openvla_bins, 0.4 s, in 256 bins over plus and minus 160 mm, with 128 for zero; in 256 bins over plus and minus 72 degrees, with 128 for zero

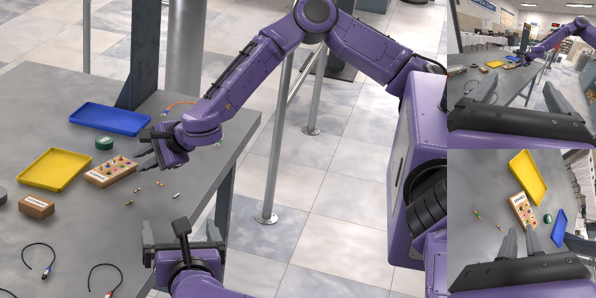R -180 26 1651, -66 35 67, -31 -93 18, 22. L -73 132 1208, -18 -42 89, 98 -2 19, 94. Camera 894, 9 -88 -48

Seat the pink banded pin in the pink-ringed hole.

154 136 135 84 142 189 59 128 128 128 128 128 128 255
